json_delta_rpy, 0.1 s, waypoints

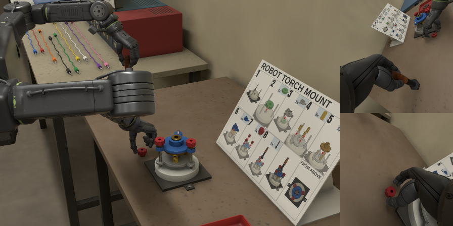R 445 50 32, 0 0 -100, 87 50 0, 40, tips 13 13 105, 20 66 106, 6 65 106, -8 34 56, -18 33 50. L 463 360 190, 0 0 -100, -76 65 0, 15, tips 12 -24 105, 17 -53 106, 3 -51 105, -10 -45 102, -23 -46 92. Base. Camera 260 -1041 715, 22 86 -46, 97 -25 -2

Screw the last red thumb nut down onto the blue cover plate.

{"right": {"position": {"x": -1.7, "y": 0.5, "z": -12.4}, "rotation": {"roll": 0.3, "pitch": -0.2, "yaw": 0.9}, "grip": 0.36, "thumb": {"thumb_x": 0.0, "thumb_y": 5.0, "thumb_z": 0.0}, "index": {"index_x": 0.0, "index_y": -7.1, "index_z": 0.0}, "middle": {"middle_x": 0.0, "middle_y": -7.9, "middle_z": 0.0}, "ring": {"ring_x": 0.0, "ring_y": -0.2, "ring_z": 0.0}, "little": {"little_x": 0.1, "little_y": 0.0, "little_z": -0.6}}, "left": {"position": {"x": -0.3, "y": -0.8, "z": 1.4}, "grip": 0.01, "thumb": {"thumb_x": 2.1, "thumb_y": -14.1, "thumb_z": -4.1}, "index": {"index_x": 0.5, "index_y": 13.6, "index_z": -4.6}, "middle": {"middle_x": 1.0, "middle_y": 1.9, "middle_z": -1.4}, "ring": {"ring_x": 0.0, "ring_y": 0.1, "ring_z": 0.0}, "little": {"little_x": 0.1, "little_y": 0.0, "little_z": 0.0}}, "base": {"forward": -0.3, "left": 0.0, "turn_left": 0.0}}
